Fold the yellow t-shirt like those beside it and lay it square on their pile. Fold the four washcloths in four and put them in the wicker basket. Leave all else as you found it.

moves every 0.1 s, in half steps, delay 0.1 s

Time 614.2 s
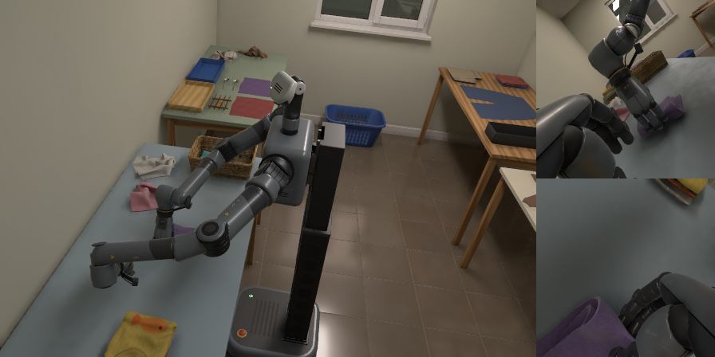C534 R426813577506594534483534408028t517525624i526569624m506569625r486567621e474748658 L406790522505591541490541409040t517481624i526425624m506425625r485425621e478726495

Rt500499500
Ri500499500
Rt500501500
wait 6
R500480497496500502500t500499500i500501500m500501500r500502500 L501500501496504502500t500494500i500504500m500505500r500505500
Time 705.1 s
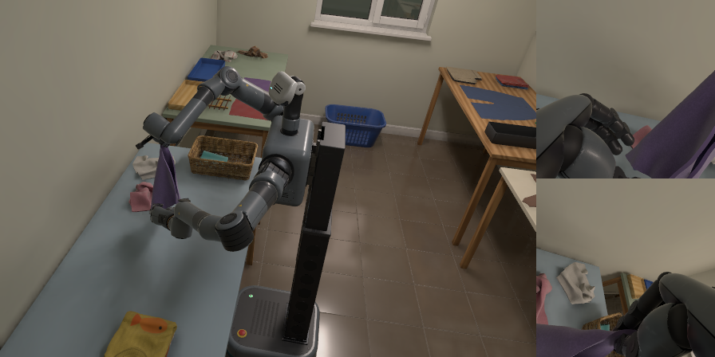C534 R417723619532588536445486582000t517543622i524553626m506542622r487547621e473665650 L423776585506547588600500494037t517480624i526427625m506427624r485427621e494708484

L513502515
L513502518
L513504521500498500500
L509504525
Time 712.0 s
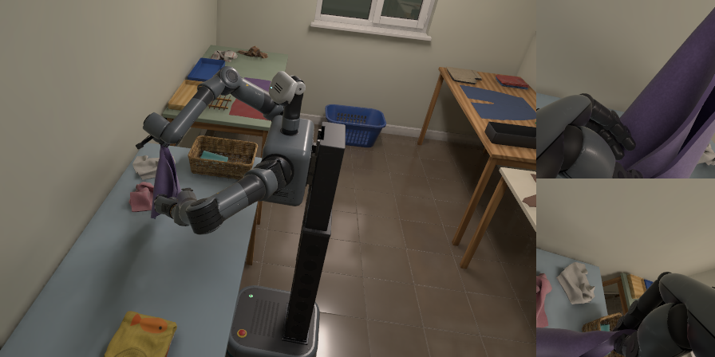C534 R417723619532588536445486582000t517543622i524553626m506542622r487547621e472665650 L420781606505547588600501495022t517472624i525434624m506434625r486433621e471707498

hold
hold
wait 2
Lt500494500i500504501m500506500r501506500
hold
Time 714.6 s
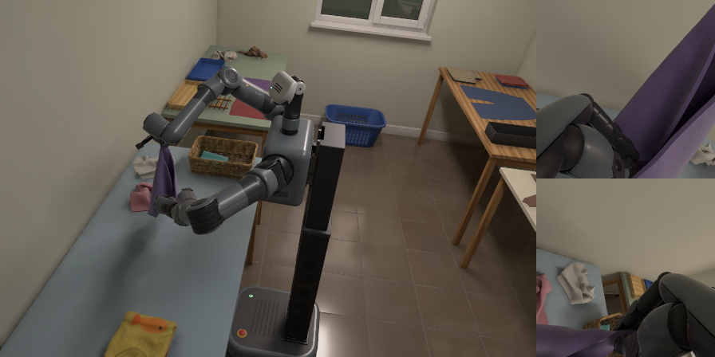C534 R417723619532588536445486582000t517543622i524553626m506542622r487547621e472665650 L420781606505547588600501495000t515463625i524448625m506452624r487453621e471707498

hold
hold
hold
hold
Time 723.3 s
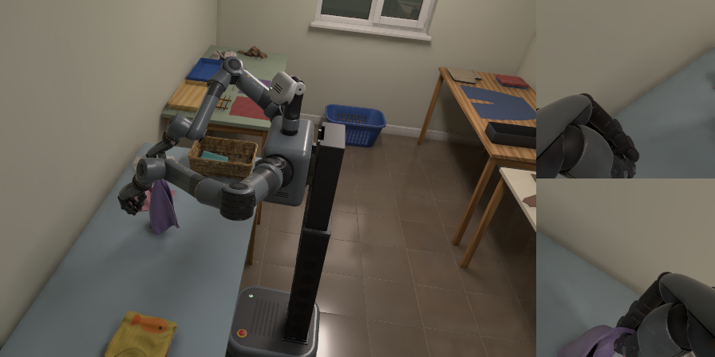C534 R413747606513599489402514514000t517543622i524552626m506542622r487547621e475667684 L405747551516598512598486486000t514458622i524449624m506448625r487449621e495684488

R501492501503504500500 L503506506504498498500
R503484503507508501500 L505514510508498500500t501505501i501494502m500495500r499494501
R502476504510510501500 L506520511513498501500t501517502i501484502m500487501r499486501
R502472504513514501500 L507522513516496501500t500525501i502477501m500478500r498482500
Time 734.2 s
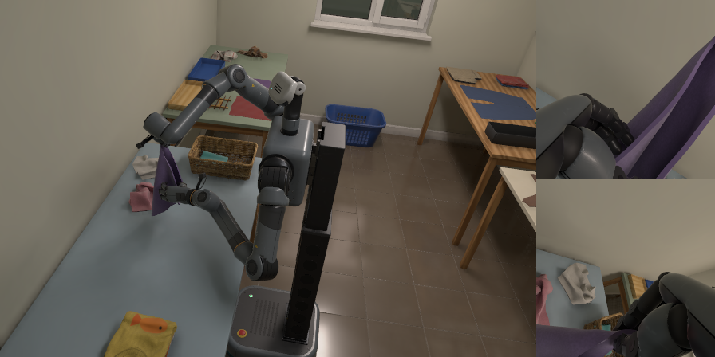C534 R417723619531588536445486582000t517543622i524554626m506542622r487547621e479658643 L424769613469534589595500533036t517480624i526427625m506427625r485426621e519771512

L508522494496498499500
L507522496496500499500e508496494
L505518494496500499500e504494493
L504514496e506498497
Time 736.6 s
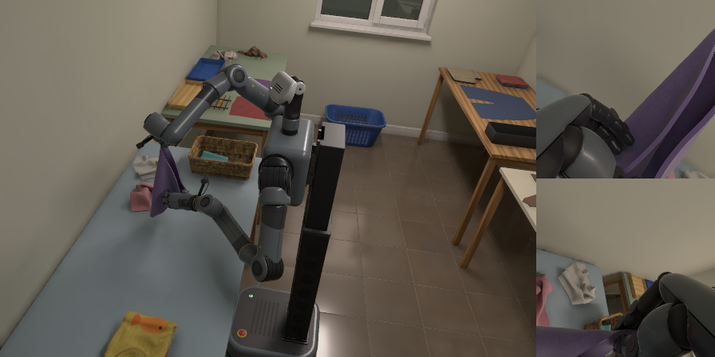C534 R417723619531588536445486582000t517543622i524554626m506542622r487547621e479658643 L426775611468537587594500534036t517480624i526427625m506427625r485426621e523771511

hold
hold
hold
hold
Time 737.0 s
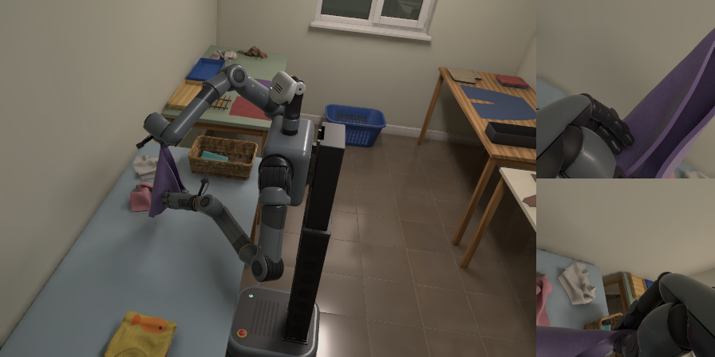C534 R417723619531588536445486582000t517543622i524554626m506542622r487547621e479658643 L426775611468537587594500534036t517480624i526427625m506427625r485426621e523771511

hold
L501502501
L501506501497498500500
L501510501
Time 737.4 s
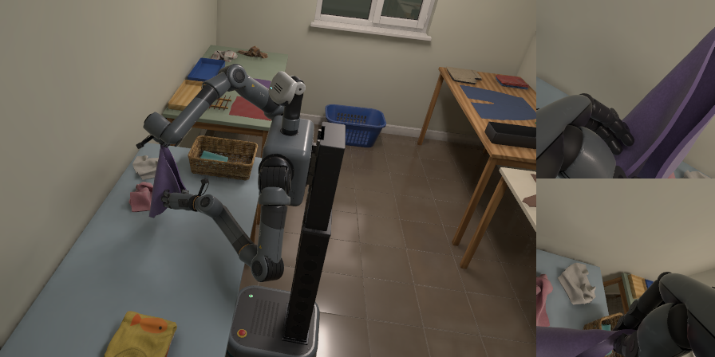C534 R417723619531588536445486582000t517543622i524554626m506542622r487547621e479658643 L426776611468538587594500535036t517480624i526427625m506427625r485426621e523771512

L501512501499496499500
L503510500
L503508500497498500500
hold
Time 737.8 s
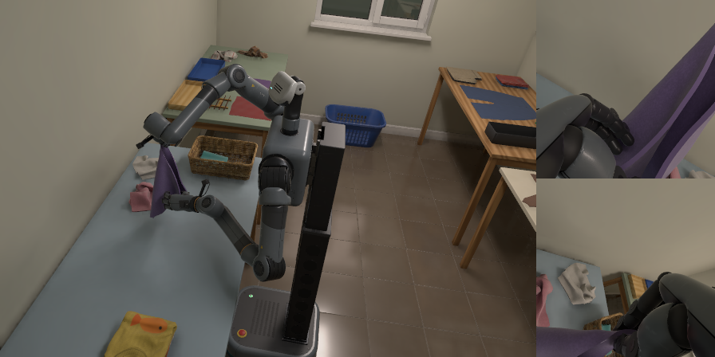C534 R417723619531588536445486582000t517543622i524554626m506542622r487547621e479658643 L427778611466539586593500537036t517480624i526427625m506427625r485426621e525772513

hold
hold
hold
hold
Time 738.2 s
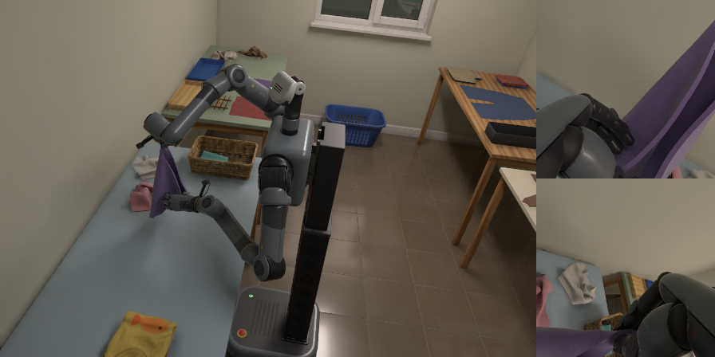C534 R417723619531588536445486582000t517543622i524554626m506542622r487547621e479658643 L427778611466540585593500537036t517480624i526427625m506427625r485426621e525772513

hold
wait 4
L501500501t500498500i500501500m500501500
Lt500494500i500505500m500505500r500504500
L503500500
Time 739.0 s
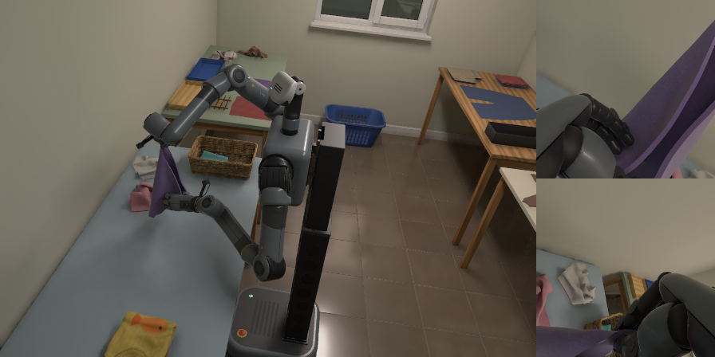C534 R417723619531588536445486582000t517543622i524554626m506542622r487547621e479658643 L427778611466540585593500537035t517479624i526428625m506427625r485426621e525772514

L503500500t500495500i500505500m500505500r500504500
L504500501t500495500i500505500m500505500r500504500
Lt500496500i500505500m500505500r500504500
L503500503t500495500i500505500m500505500r500504500
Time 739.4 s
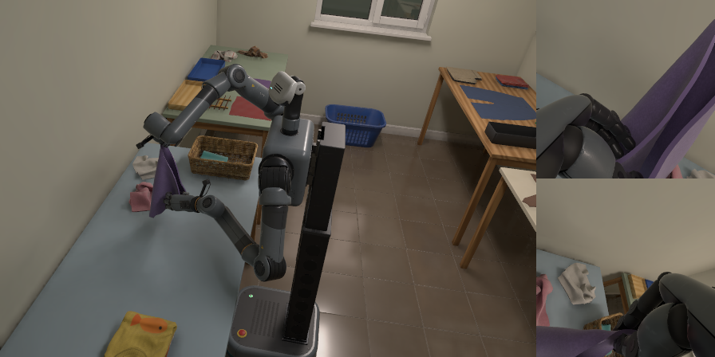C534 R417723619531588536445486582000t517543622i524554626m506542622r487547621e479658643 L428778611466540585593500537021t517472624i525434625m506434625r486432621e525772514

Lt500495500i500505500m500505500r500504500
L503500500t500495500i500505500m500505500r500504500
L503500500t500495500i500505500m500505500r500504500
Lt500495500i500505500m500505500r500504500
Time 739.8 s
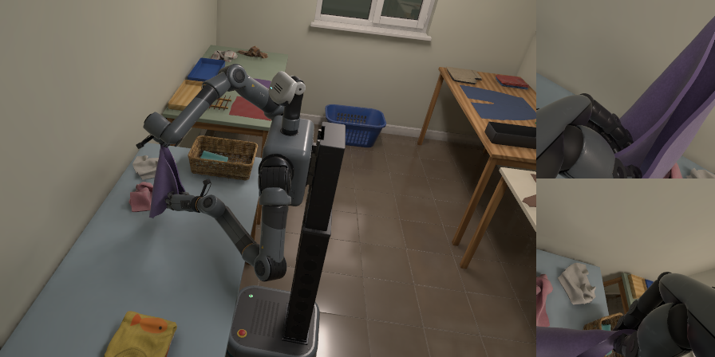C534 R417723619531588536445486582000t517543622i524554626m506542622r487547621e479658643 L428778612466540585593500537009t517466624i525441625m506440625r486437621e526772514

L503500503t500495500i499505500m500506500r500504500
Lt500495500i499506500m500506500r500504500
Lt500494500i499506500m500506500r500504500
Lt500493499i499508498m500507499r500504500
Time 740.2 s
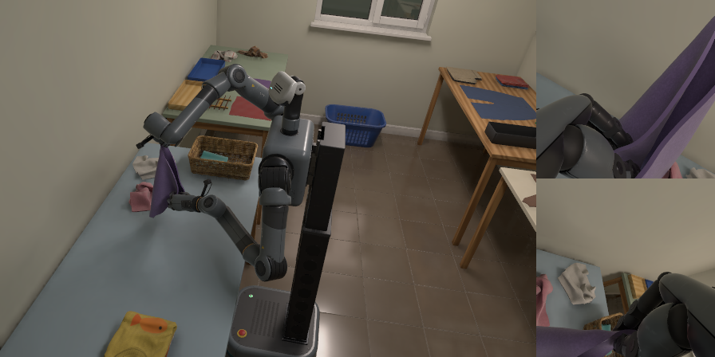C534 R417723619531588536445486582000t517543622i524554626m506542622r487547621e479658643 L428778612466540585593500537002t517464625i524445626m506446626r486442621e526772514

Lt501489497m500504498r501507500
Lt502476492i499514495m500508496r501509500
Lt504466485i498520492m500511494
Lt505463483i498522491m500512494
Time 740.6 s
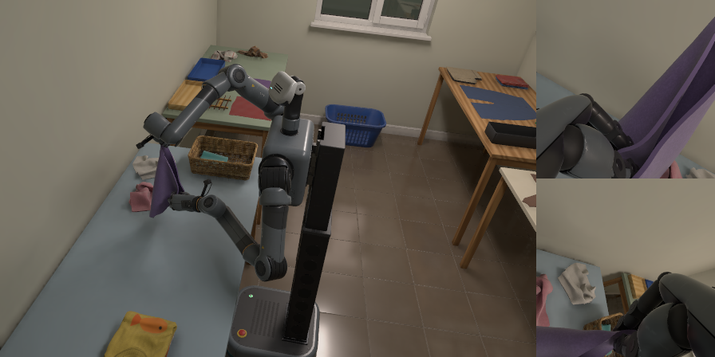C534 R417723619531588536445486582000t517543622i524554626m506542622r487547621e479658643 L428778612466540585593500537000t517463625i524446626m506447626r487450621e526772514

hold
hold
Li498521491
hold
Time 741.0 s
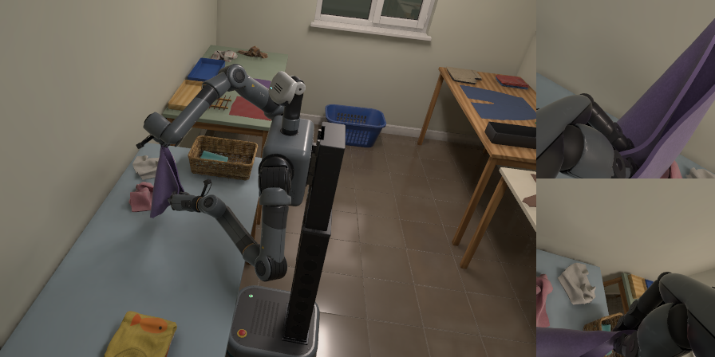C534 R417723619531588536445486582000t517543622i524554626m506542622r487547621e479658643 L428778612466540585593500537000t517463625i524448625m506448626r487453621e526772514

hold
hold
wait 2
R500500500497496500500 L497492489496502499500
R500502500494494500500 L494486478491504497500
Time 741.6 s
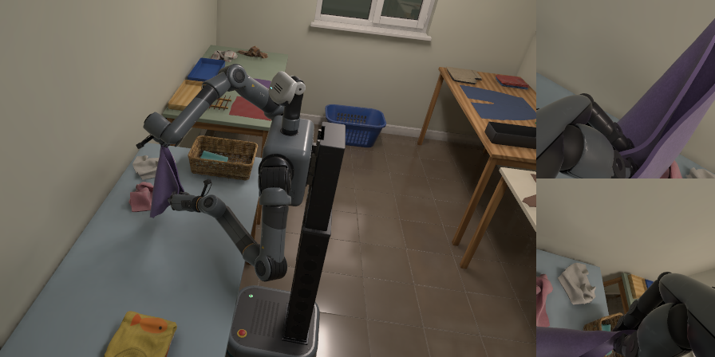C534 R417723619531588536445486582000t517543622i524554626m506542622r487547621e479658644 L428778612467540585593500536000t517463625i524448625m506448626r487453621e525771513

R500502500492490500500 L491482472489506497500
R500504500490488502500 L489480468487508496500
R499504499490488502500 L488476464484510496500e453444439
R499504499490488502500 L486474459482510496500e450432436
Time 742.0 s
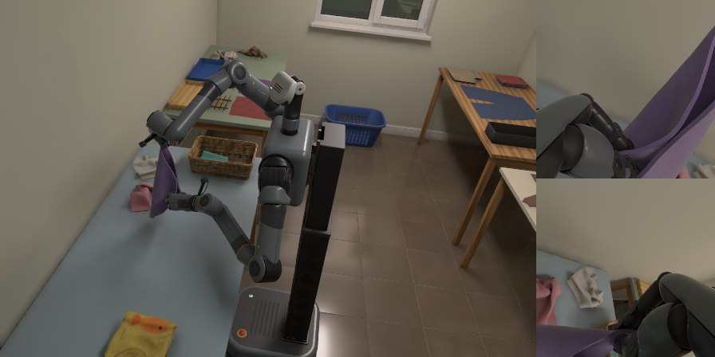C534 R417724619528590533439491578000t517543622i524554626m506542622r487547621e480655648 L426774605472548583595501532000t517463625i524448625m506448626r487453621e517762502

R500506497487486502500 L483474457480510495500e452422438
R500506497486484503500 L483474454480512495500e456412442
R498506496486482503500 L483472454479512496500e460404446
R497506494484482502500 L483470454477512495500
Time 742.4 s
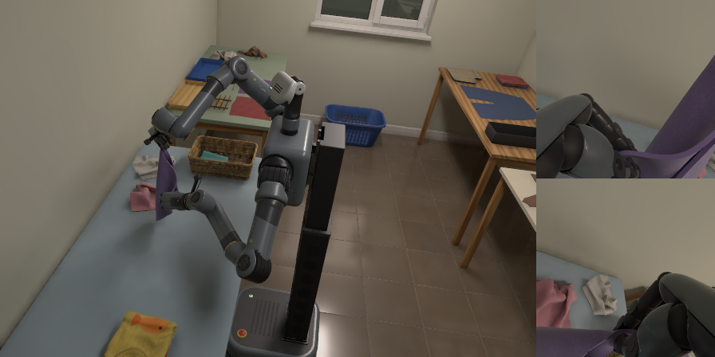C534 R416725618523593527430496572000t517543622i524553626m506542622r487547621e481653654 L423769595480560577597502524000t517463625i524448625m506448626r487453621e507744489

R498510493484482502500 L482470452476512494500
R498512493484482502500 L482472452476514494500
R497514492484480502500 L480472454476514494500
R497516489484480502500 L480472454473514494500
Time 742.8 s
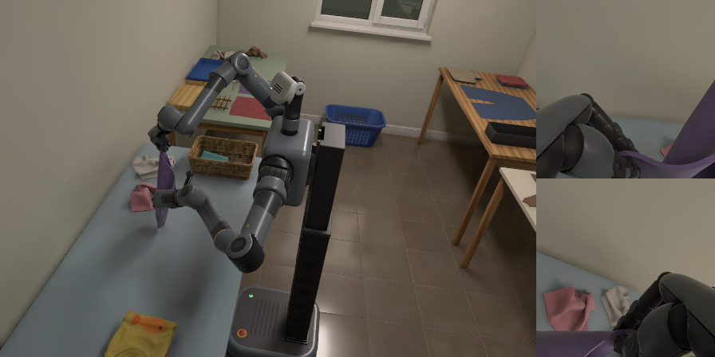C534 R416728616519596519421503561000t517543622i524553626m506542622r487547621e482652661 L419764584489574567599501515000t517463625i524448625m506448626r487453621e502719482

R498520487484480502500e502498527 L480472454473514494500
R498522487483480503500e502498527 L480474454476514494500
R497522486483480503500 L480474457476514494500
R498526484484482502500 L480476460474512495500
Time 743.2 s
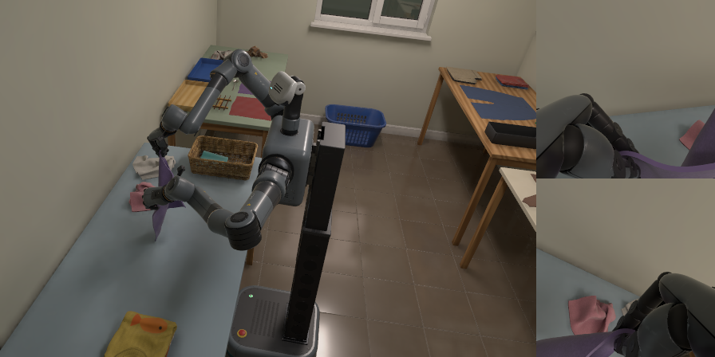C534 R415732613515598511412508548000t517543622i524553626m506542622r487547621e482652667 L415758573499585552600498505000t517463625i524448625m506448626r487453621e500700483

R497526483484482502500 L481476462476512494500
R497528483484482502500 L482480464476514494500
R495526485484482502500 L483480465477512495500
R495526485486484500500 L485480469479512494500
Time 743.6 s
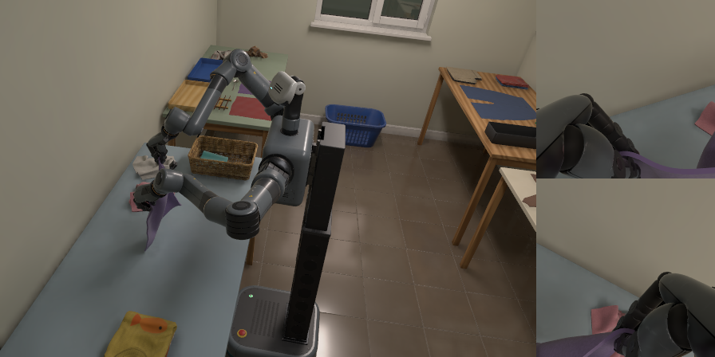C534 R414738609513599502407512534000t517543622i524553626m506542622r487547621e480655672 L411753565507593536600494496000t517463625i524448625m506448626r487453621e498696484

R498526484487484502500 L486482471480512495500
R498526487487486502500 L487484473482510496500
R497522489489486503500 L487484473484508496500
R498520490490488502500e496508510 L488486478484508496500
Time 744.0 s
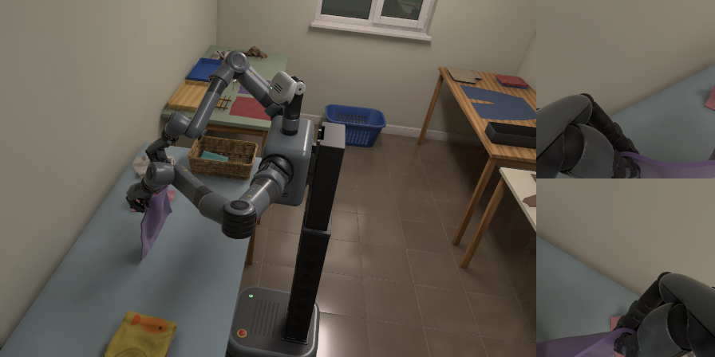C534 R413744605513599494403514522000t517543622i524552626m506542622r487547621e478658675 L408750558512597522599490490000t517463625i524448625m506448626r487453621e495697485

R500518492492490500500 L491488480487508496500
R498516493493492502500 L493492485489506497500
L495494490
R501502499
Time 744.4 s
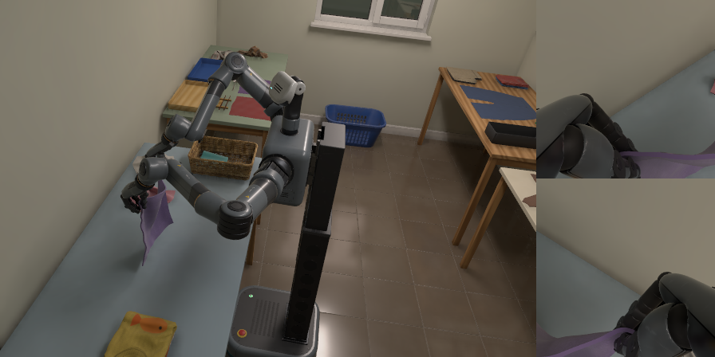C534 R413747603512599489402514515000t517543622i524552626m506542622r487547621e477659676 L406748553516598512598486486000t517463625i524448625m506448626r487453621e493699485

hold
hold
hold
hold
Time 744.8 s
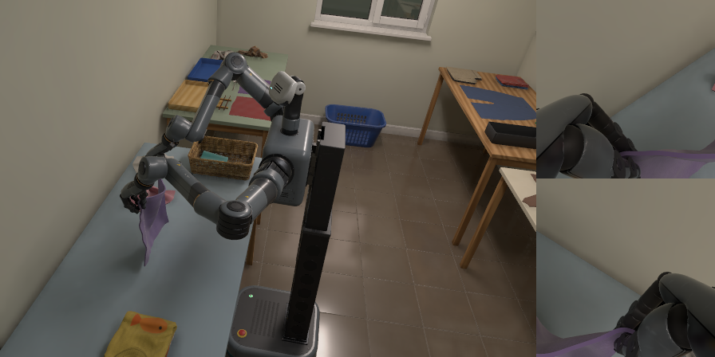C534 R413747603512599489402514515000t517543622i524552626m506542622r487547621e477659676 L406747553515598512598486486000t517463625i524448625m506448626r487453621e493698485

hold
hold
hold
L500500500
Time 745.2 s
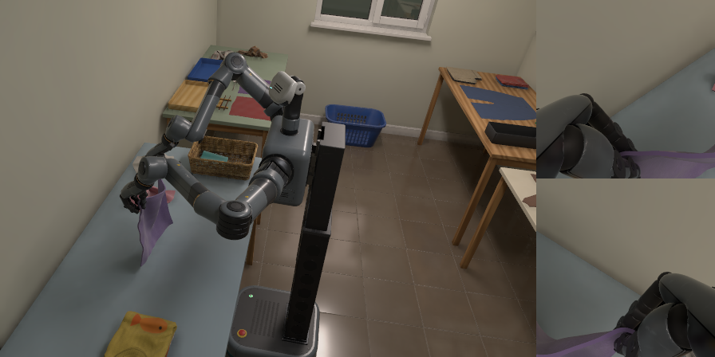C534 R413747603512599489402514515000t517543622i524552626m506542622r487547621e477659676 L406747553515598512598486486000t517463625i524448625m506448626r487453621e493698485

hold
hold
hold
R500500500500498500500
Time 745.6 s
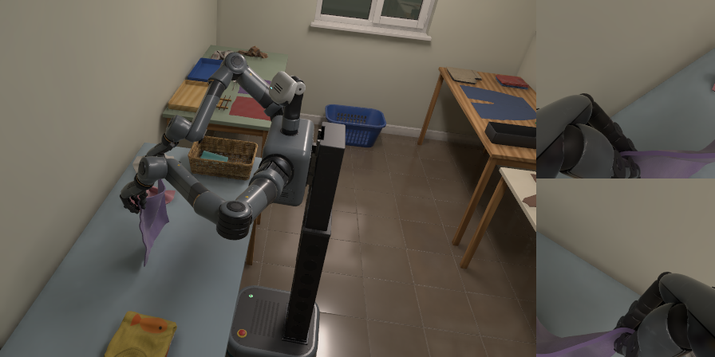C534 R413747603512599489402514515000t517543622i524552626m506542622r487547621e477659676 L406748553515598512598486486000t517463625i524448625m506448626r487453621e493699485

hold
hold
hold
hold
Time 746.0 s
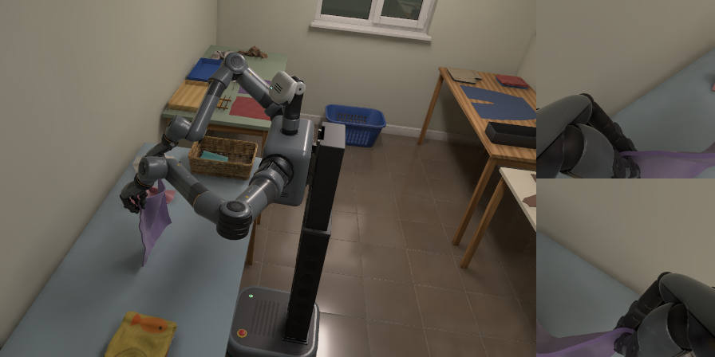C534 R413747603512599489402514514000t517543622i524552626m506542622r487547621e477660676 L406747553515598512598486486000t517463625i524448625m506448626r487453621e493699485

hold
hold
hold
hold
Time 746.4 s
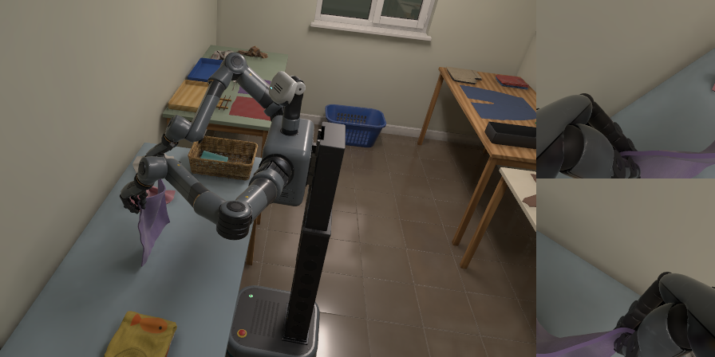C534 R413747603512599489402514514000t517543622i524552626m506542622r487547621e477660676 L406747553515598512598486486000t517463625i524448625m506448626r487453621e493699485

hold
hold
hold
hold
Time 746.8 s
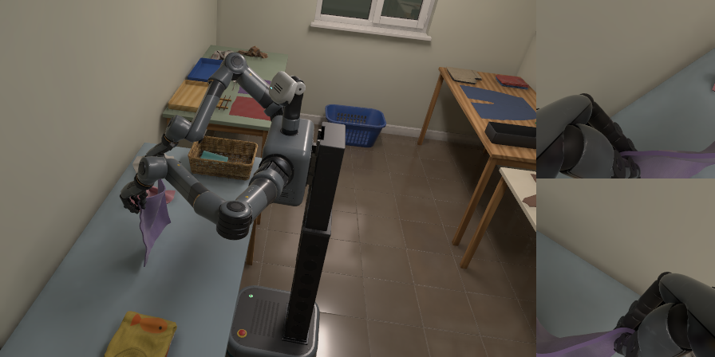C534 R413747603512599489402514514000t517543622i524552626m506542622r487547621e477660676 L406747553515598512598486486000t517463625i524448625m506448626r487453621e493699485

hold
hold
hold
hold
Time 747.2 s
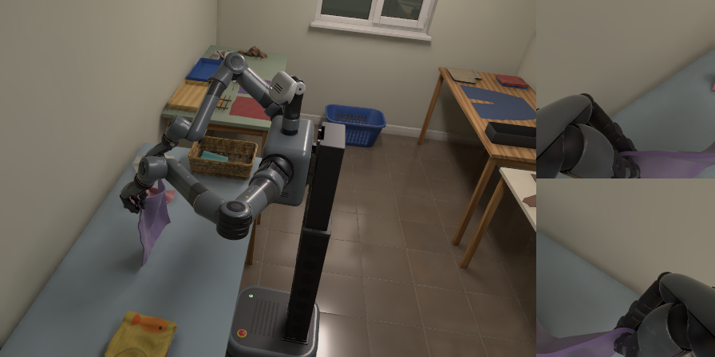C534 R413747603512599489402514514000t517543622i524552626m506542622r487547621e477660676 L406747553515598512598486486000t517463625i524448625m506448626r487453621e493699485

hold
hold
hold
hold
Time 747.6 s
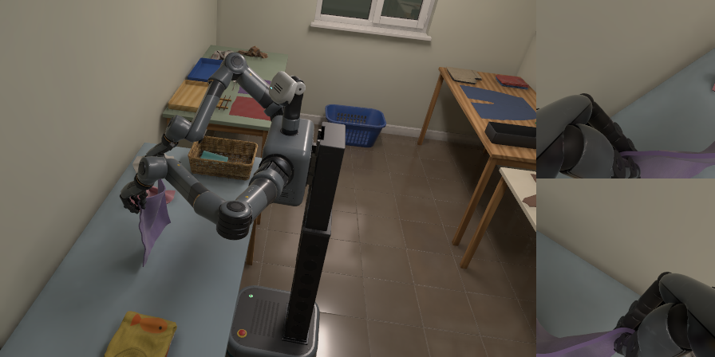C534 R413747603512599489402514514000t517543622i524552626m506542622r487547621e477660676 L406747553515598512598486486000t517463625i524448625m506448626r487453621e493699485

hold
R511498503499500499500 L513504498
R526496505 L525506496499502499500
R536494506 L537508496
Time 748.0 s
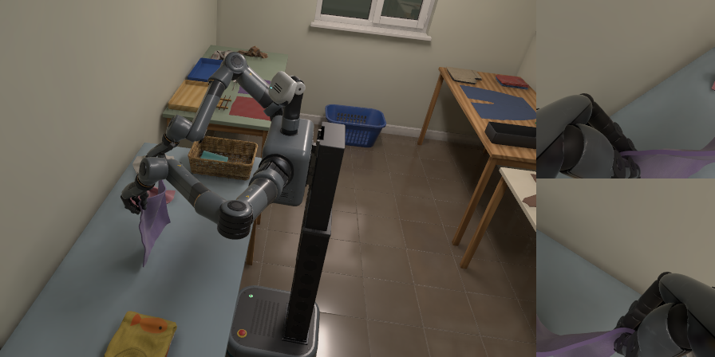C534 R415747603513599489402515514000t517543622i524552626m506542622r487547621e478659678 L408748553516598512598486486000t517463625i524448625m506448626r487453621e495696485

R543496504500500497500 L542508496500500497500
R548498502e517484508 L547510494500500497500
R554502501500498497500e519482507 L552514491500500497500
R561510500500498497500 L561514488500500497500
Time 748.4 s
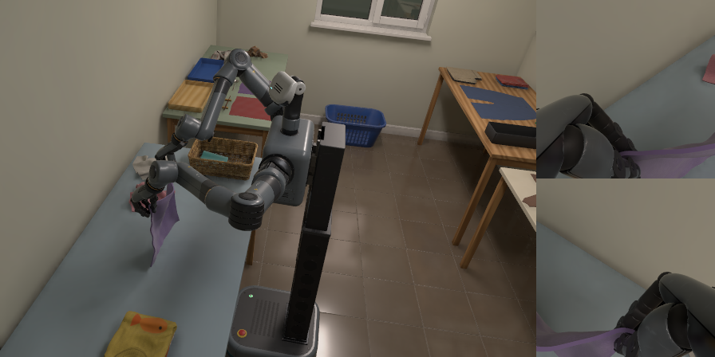C534 R426747604514598489402516514000t517543622i524552626m506542622r487547621e482656680 L418751551517598511598484486000t517463625i524448625m506448626r487453621e504686485

R561518500500500497500 L561516488500500497500
R537530502500500497500 L537530493500500497500
R509546503 L508544497
R483562503 L482560499500500497500
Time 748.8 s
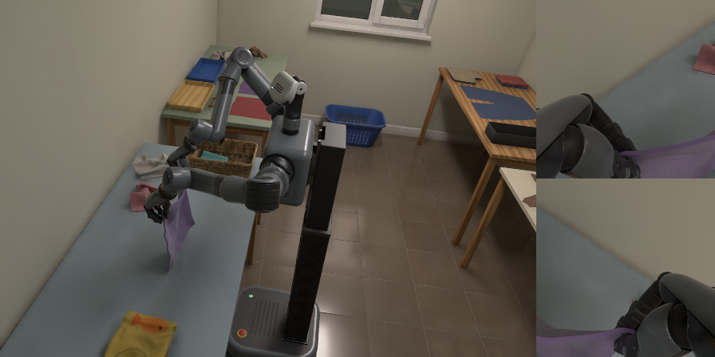C534 R434753605516598489402517514000t517543622i524552626m506542622r487547621e481657681 L427757550519598511598483486000t517463625i524448625m506448626r487453621e510678487

R466568504500500497500e470532485 L465566500500500497500
R455564507500500497500 L455562504500500497500
R451556508500500497500 L449554507500500497500
R447552513498500496500 L447550510500500497500e448596500
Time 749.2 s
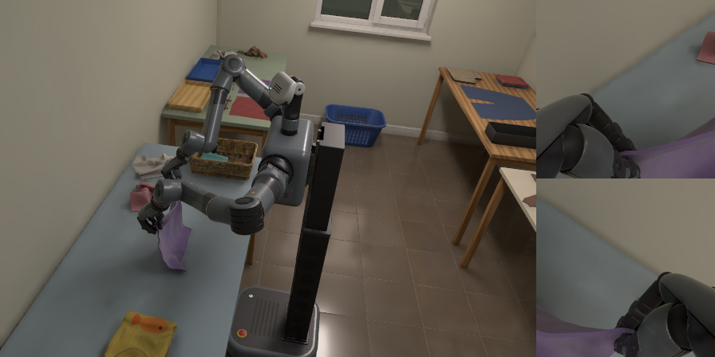C534 R425767606518598489403520514000t517543622i524552626m506542622r487547621e474665678 L418770550521597511597480486000t517463625i524448625m506448626r487453621e499698483

R441550513498500496500 L442550511500500497500e447584510
R439550512 L441548510497500497500
R439548509499500499500 L441548510497500497500
R442546509500500497500 L441546510500500497500
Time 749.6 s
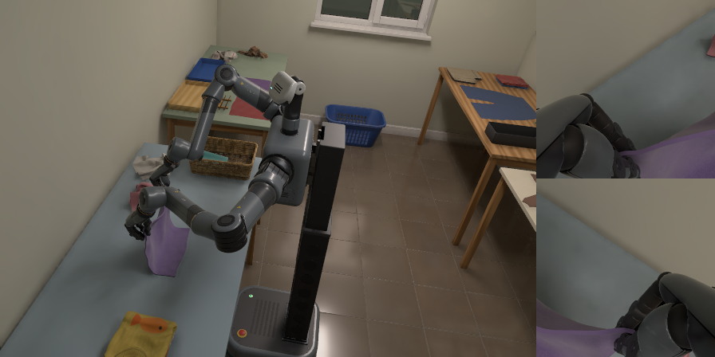C534 R413778608521597488404523514000t517543622i524553626m506542622r487547621e468675675 L405781552525596510596477486000t517463625i524448625m506448626r487453621e488715487

R442542509500500497500e480542481 L442544509
R442538509499500499500e482540478 L442538509500500500500
R444534510499500499500 L442534509499500499500
R447532510 L444530510
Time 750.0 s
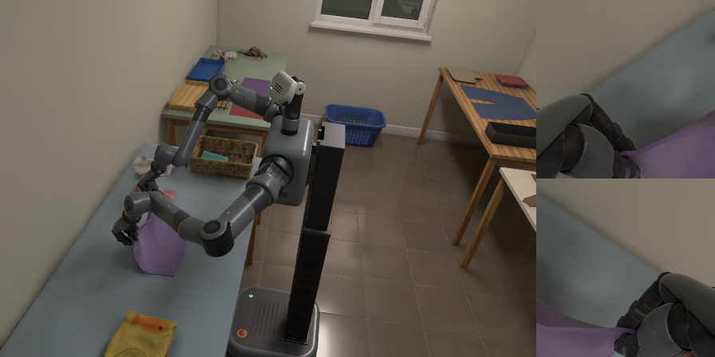C534 R400786609524596488404525513000t517543622i524553626m506542622r487547621e464684671 L393790554527596510596475486000t516463625i524448625m506448626r487453621e478726495

R447528510500500500500 L447528510
R448526509500500500500 L451524508500500500500
R452522507 L452522507
R458518507500500500500 L455518507
